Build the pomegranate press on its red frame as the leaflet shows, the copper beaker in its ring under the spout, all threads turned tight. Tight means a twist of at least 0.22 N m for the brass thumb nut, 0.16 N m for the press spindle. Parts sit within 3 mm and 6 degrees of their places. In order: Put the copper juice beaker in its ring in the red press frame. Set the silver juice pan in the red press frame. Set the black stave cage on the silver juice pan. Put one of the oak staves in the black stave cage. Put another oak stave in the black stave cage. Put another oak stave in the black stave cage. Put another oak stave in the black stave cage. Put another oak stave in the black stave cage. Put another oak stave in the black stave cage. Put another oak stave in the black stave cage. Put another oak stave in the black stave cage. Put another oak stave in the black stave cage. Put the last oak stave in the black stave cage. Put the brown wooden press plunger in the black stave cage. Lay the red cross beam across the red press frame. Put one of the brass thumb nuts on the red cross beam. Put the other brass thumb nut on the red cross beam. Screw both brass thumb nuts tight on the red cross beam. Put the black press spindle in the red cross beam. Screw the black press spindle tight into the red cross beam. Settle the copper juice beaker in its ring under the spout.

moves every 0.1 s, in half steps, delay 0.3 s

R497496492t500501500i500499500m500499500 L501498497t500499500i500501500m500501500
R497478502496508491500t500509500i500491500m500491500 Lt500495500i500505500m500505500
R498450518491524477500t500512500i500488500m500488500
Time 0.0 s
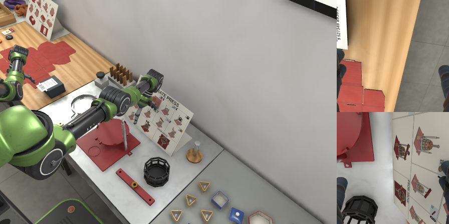C549 R487781488500600500565500576126t500425646i512574647m488574647e461694429 L290800550500600500435500424126t500575645i512426647m488426647e321739479

R507418539492540457500t500511500i500489500m500489500 Lt500495500i500505500m500505500
R522396550493554441500t500510499i500490499m500490499e463472523 Lt500499500i500501500m500501500
R549392549503558430500t500511500i500489500m500489500e469498514 Lt500490503i500508502m500508502
R581400539513556428500t500511500i500489500m500489500e480522502 Lt500499500i500501500m500501500
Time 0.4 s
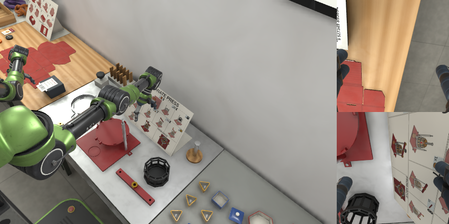C549 R487777490507600497570497571112t500434646i512564647m488564647e460694430 L290800550500600500435500424123t500571646i512431647m488431647e321739479

R582428521518544441500t500512500i500488500m500488500 Lt500490502i500508502m500508502
R559458508514526464500t500511500i500489500m500489500 Lt500483502i500513502m500513502
Rt500511500i500489500m500489500 Lt500498500i500501500m500501500
Rt500503500i500497500m500497500 Lt500508498i500495498m500495498
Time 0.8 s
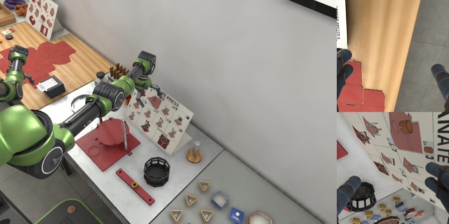C549 R497760499542590491582466546088t500447646i512552647m488552647e455692433 L290800551500600500435500424113t500565647i512435648m488435648e321739479

Rt500515498i500489499m500489499 Lt500513497
Rt500502500i500498500m500498500
Rt500515498i500488499m500488499
Rt500497500i500501500m500501500 Li500500499m500500499
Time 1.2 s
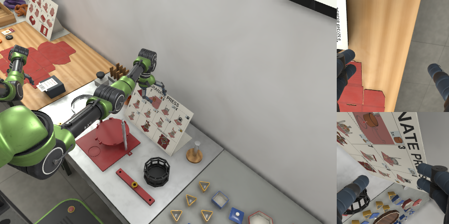C549 R503756500551586491581456538068t500457646i512542647m488542647e454695432 L290800550500600500435500424108t500563647i512438648m488438648e321739479

R516500484502504499500i500501500m500501500 L492482506500502500500t500491500i500509500m500509500
R544502472504510495500t500494501 L478460520502506499500t500488500i500512500m500512500
R577506454508520490500 L494444526504526499500t500489500i500513500m500513500
R604508440511526485500 L535440522510554500500t500489499i500512500m500512500
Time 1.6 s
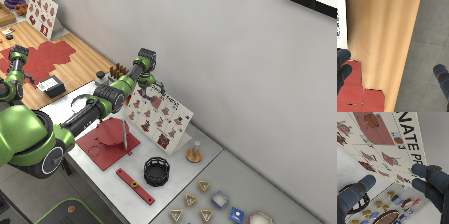C549 R502756500551586491581456538052t500466645i512535646m488535646e454695432 L290800551500600500435500424115t500567646i512435646m488435646e321739479

R617510426515530483500 L589450506512574499500t500489500i500505500m500505500
R626510415516530481500 L631460492512580499500t500496500i500505500m500505500
R621510404518530480500 L653472479510574498500t500495500i500504500m500504500
R615506396520530479500 L660480475509566499500t500496500i500505500m500505500
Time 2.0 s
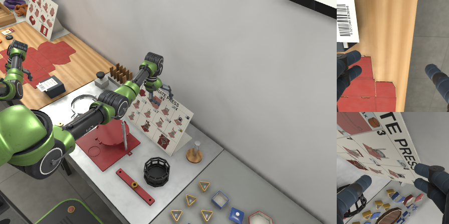C549 R515758494555583489582450527060t500461646i512538647m488538647e459699428 L291792555501600503423502437086t500553645i512450646m488450646e321738480

R601504386521528478500 L660484472508558497500t500484499i500513500m500513500
R593498377521528478500 L659486470505554497500t500495500i500505500m500505500
R582494368520526479500 L663486468505552497500t500502500i500499500m500499500
R574490364520524479500 L663486465505550497500
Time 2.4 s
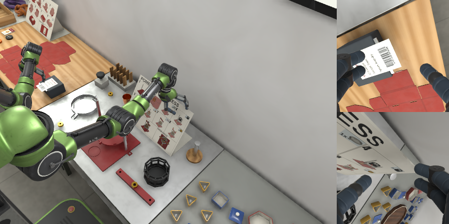C549 R536759479561578487579439507060t500461646i512538647m488538647e465712418 L316787553503600508404505474075t500547646i512454646m488454646e332747469

R566488360520522479500 L662488463505548497500
R559486357518520477500 L662488463505548497500
R554484353518520477500 L660488465505548497500
R549480352517520479500 L659488463505548497500
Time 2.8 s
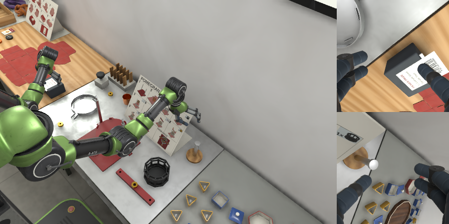C549 R550758458568572487571431488060t500461646i512538647m488538647e467727403 L343785548507599509400507504072t500545646i512456647m488456647e341752461

R542480354518520480500 L658490461504546495500
R539478359516518481500 L660490460504546495500
R534480370515516483500 L661488462504546495500
R531480379513514484500 L660488460507546495500
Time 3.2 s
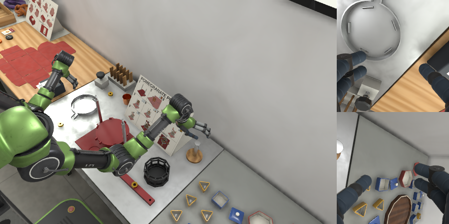C549 R559755434575565486560425472060t500461646i512538647m488538647e466738388 L370783543511599509405507531074t500546646i512455646m488455646e348753456

R525482392511512485500 L658488461507546495500
R520484406510512486500 L658488461507546495500
R514488429508510490500 L658488461507546495500
L657488460507546495500
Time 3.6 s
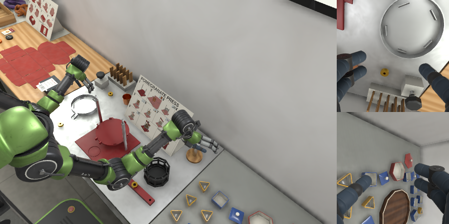C549 R566752412580559485550423461060t500461646i512538647m488538647e464745376 L397782536515599509417508555074t500546646i512455646m488455646e356752454

R501496484502502496500 L656488458507546495500
L653488457505544494500
L645488460505542494500
R497496499500500500500 L635488463505540494500
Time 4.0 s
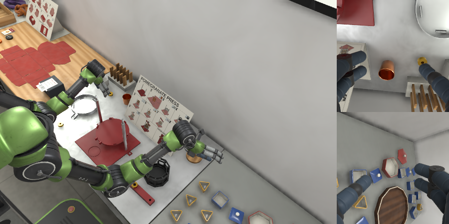C549 R568751401582555483544422455060t500461646i512538647m488538647e462748370 L424780530519598508435506575074t500546646i512455646m488455646e366750453

L618488467507536495500
L605490469507532495500
L588492473505526497500
L575492478504522495500
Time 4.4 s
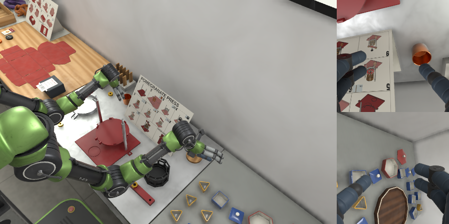C549 R568750401582555484543422455060t500461646i512538647m488538647e462748370 L449778524523597506455505589074t500546646i512455646m488455646e376745453

L550494485502516496500
L526496492
L508496497
hold
